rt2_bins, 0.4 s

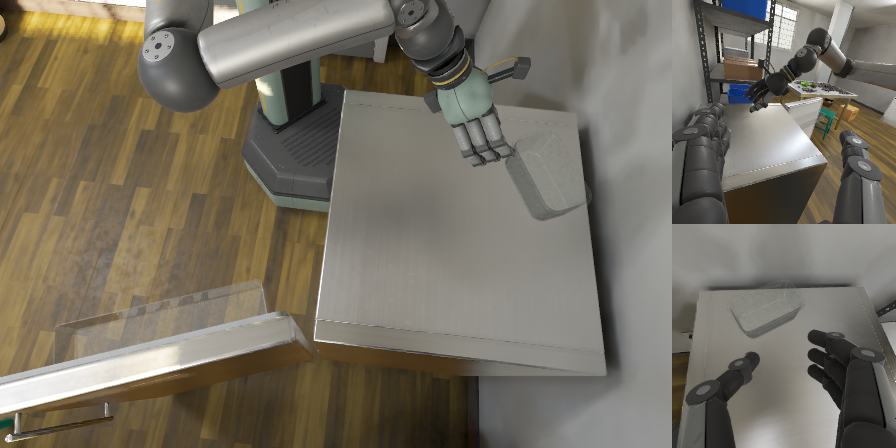R 638 -47 1011, 58 36 -73, 65 -74 16, 55, tips 0 -38 145, 23 35 146, 0 35 146, -23 35 146. L 428 177 1106, 39 -92 -7, -91 -40 9, 126, tips 0 76 145, 23 -74 147, 0 -74 147, -23 -74 147. Camera 767 -489 1583, -27 23 -94, 61 79 1

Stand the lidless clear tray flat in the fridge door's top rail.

0 139 200 109 110 126 161 142 128 128 128 128 128 128 128 128 128 128 128 128 128 129 128 128 128 128 0 128 128 128 128 128 128 128 128 128 128 128 128
